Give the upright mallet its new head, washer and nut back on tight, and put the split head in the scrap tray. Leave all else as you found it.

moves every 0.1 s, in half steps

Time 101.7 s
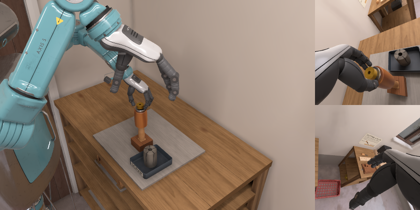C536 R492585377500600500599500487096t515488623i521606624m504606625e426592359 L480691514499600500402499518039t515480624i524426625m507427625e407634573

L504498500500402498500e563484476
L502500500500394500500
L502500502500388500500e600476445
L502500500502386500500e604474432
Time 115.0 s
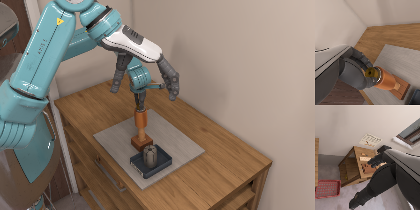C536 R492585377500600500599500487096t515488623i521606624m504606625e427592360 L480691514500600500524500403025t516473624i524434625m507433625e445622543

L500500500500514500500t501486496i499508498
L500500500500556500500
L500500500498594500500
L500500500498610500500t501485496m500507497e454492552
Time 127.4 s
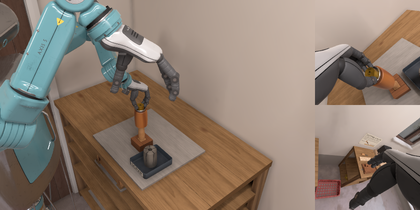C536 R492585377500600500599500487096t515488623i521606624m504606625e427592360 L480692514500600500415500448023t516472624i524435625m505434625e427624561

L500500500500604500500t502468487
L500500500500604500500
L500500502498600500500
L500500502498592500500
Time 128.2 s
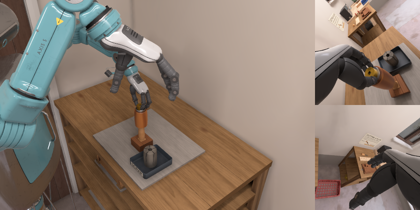C536 R492585377500600500599500487096t515488623i521606624m504606625e427592360 L480692514499600500425500566022t515472624i524435625m505434625e406633573

L502500500500586500500
L500500500500590500500
L500500498500596500500
L500500498500598500500
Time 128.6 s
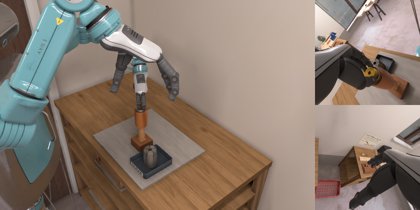C536 R492585377500600500599500487096t515488623i521606624m504606625e427592360 L480692514500600500489500599022t516472624i524435625m505434625e416630569

L500500498500592500500
L500500498500580500500
L498500498500566500500t500469487
L498500500500556500500
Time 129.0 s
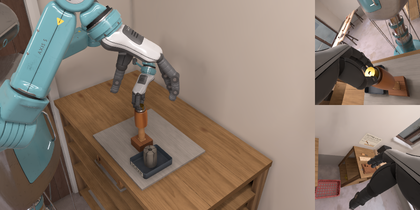C536 R492585377500600500599500487096t515488623i521606624m504606625e427592360 L480692514500600499542501591022t517472624i524434626m505435625e429630561

L498500500502548500500
L500500498502542500500
L500500498502536500500
L500500500500532500500
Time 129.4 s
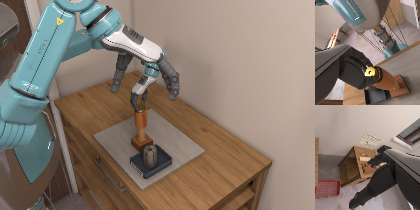C536 R492585377500600500599500487096t515488623i521606624m504606625e427592360 L480692514500600500566500575022t518472624i524434626m505435625e436631556

L498500500500528500500t497469487m501513494
L498500500500522500500
Lt495469487
hold
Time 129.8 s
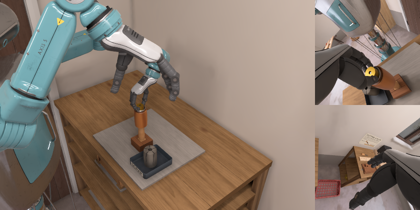C536 R492585377500600500599500487096t515488623i521606624m504606625e427592360 L480692514500600499574501567022t519472624i524434626m506435625e438631553

L500500500502502500500
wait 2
Lt495480494i499511497m500508497
Lt499497499i500502499m500501499
Lt500501500i500499500m500499500
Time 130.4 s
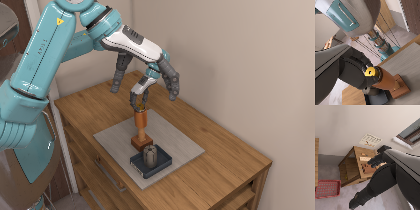C536 R492585377500600500599500487096t515488623i521606624m504606625e427592360 L480692514500600500574500567023t519472624i524434626m505435625e438631553

Lt500501500i500498500m500498500
Lt499501500i500498500m500498500
Lt499502500i500498500m500497500
Lt498507500i499494500m500492500
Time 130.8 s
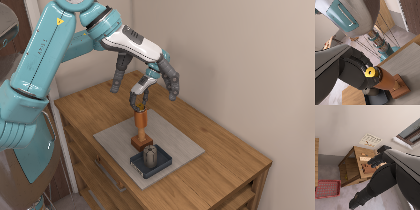C536 R492585377500600500599500487096t515488623i521606624m504606625e427592360 L480692514500600500575500566028t519475624i524431626m505432625e438631553

Lt497511500i499492500m501490500
Lt497507500m501493501
hold
hold
Lm500501500
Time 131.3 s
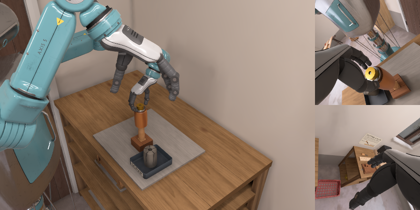C536 R492585377500600500599500487096t515488623i521606624m504606625e427592360 L480692514500600500575500566045t516483624i523423626m506423626e438631553

L500494500
L500480500
L496462498t499503500i500496500m500496500
L488444494t499509500i500491500m500490500e492474508
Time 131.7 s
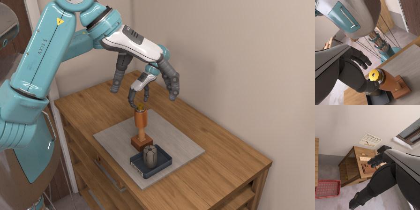C536 R492585377500600500599500487096t515488623i521606624m504606625e427592360 L480686514500600500575500566048t515484624i523422626m506422626e438629553

L478428485t500514500i500486500m500485500e486468510
L465416473t500518500i500483500m500483500e477466515
L457416467t500515500i500486500m500486500e477472515
L455424464m500491499e484472509
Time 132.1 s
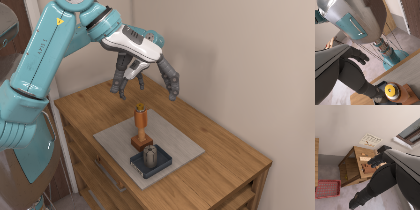C536 R492585377500600500599500487096t515488623i521606624m504606625e427592360 L472669508500600500575500566086t515503625i524403626m506403626e434623556

L461440469
L469462477
L480480485
L492492494
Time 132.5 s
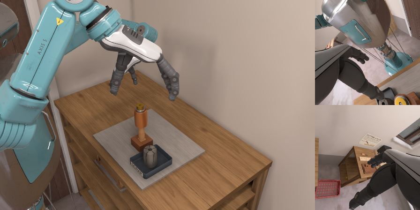C536 R492585377500600500599500487096t515488623i521606624m504606625e427592360 L466662503500600500575500566090t515506625i524401626m506401625e431619557

L498500498
hold
hold
L500500500
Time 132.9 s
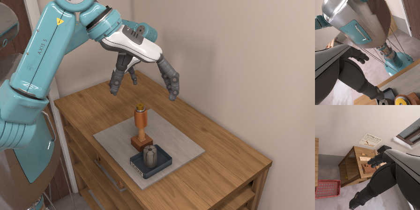C536 R492585377500600500599500487096t515488623i521606624m504606625e427592360 L466662503500600500575500566090t515506625i524401626m506401625e431619557

hold
hold
hold
hold
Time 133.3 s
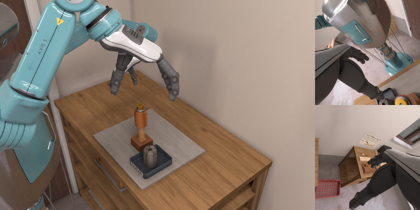C536 R492585377500600500599500487096t515488623i521606624m504606625e427592360 L466662503500600500575500566090t515506625i524401626m506401625e431619557

hold
hold
hold
hold
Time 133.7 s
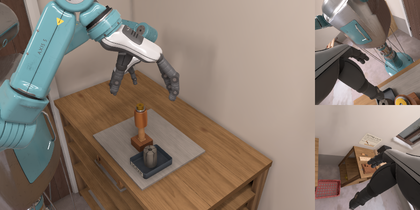C536 R492585377500600500599500487096t515488623i521606624m504606625e427592360 L466662503500600500575500566090t515506625i524401626m506401625e431619557

done
